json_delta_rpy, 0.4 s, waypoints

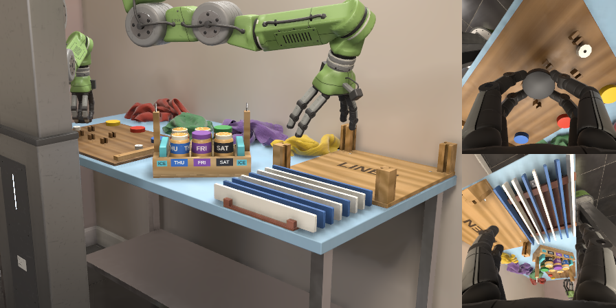R 290 -607 221, 11 33 -94, -95 31 0, 126, tips 18 -74 147, 18 74 147, -18 74 147, -18 -74 147. L 292 415 80, 0 1 -100, 72 69 0, 34, tips 20 24 146, 18 -26 146, -18 -27 146, -18 26 146. Base. Camera -818 -1402 532, 69 67 -27, 70 -71 0

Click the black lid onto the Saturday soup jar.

{"right": {"position": {"x": 0.0, "y": 0.1, "z": 0.1}, "rotation": {"roll": 0.0, "pitch": -0.1, "yaw": 0.0}, "index": {"index_x": 0.0, "index_y": -0.1, "index_z": 0.0}, "middle": {"middle_x": 0.0, "middle_y": -0.1, "middle_z": 0.0}, "ring": {"ring_x": 0.0, "ring_y": 0.1, "ring_z": 0.0}}, "left": {"position": {"x": 60.7, "y": -136.4, "z": 9.1}, "rotation": {"roll": -0.4, "pitch": 0.0, "yaw": 0.5}, "grip": 0.16, "thumb": {"thumb_x": -2.0, "thumb_y": -32.0, "thumb_z": -15.0}, "index": {"index_x": 1.0, "index_y": 46.0, "index_z": -26.0}, "middle": {"middle_x": 1.0, "middle_y": 46.0, "middle_z": -25.0}, "ring": {"ring_x": 1.0, "ring_y": -45.0, "ring_z": -25.0}}, "base": {"forward": 0.0, "left": 0.1, "turn_left": 0.0}}
